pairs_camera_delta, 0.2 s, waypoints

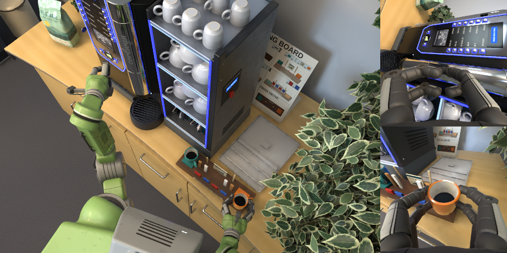R 198 302 1408, 28 -60 74, 95 27 -15, 50, tips 19 -32 146, 18 34 146, -18 31 146, -18 -30 146. L -290 -186 1190, 1 -63 78, 7 -77 -63, 0, tips 0 0 147, 18 -11 108, -18 -11 108, -18 11 108. Base. Camera 1493, -2 -45 -89

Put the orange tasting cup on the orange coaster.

R: position x=+3 y=-5 z=+7 rotation rx=-0.2 ry=+0.1 rz=+0.1 grip=-14 thumb thumb_x=+0 thumb_y=+18 thumb_z=-4 index index_x=+0 index_y=-26 index_z=-7 middle middle_x=+0 middle_y=-25 middle_z=-7 ring ring_x=+0 ring_y=+23 ring_z=-7 | L: position x=+0 y=+0 z=+1 rotation rx=+0.0 ry=+0.3 rz=+0.1 thumb thumb_x=+0 thumb_y=+1 thumb_z=+1 index index_x=+0 index_y=-1 index_z=+1 middle middle_x=+0 middle_y=+0 middle_z=+0 ring ring_x=+0 ring_y=+0 ring_z=+0 | base forward=+0 left=+0 turn_left=+0.0
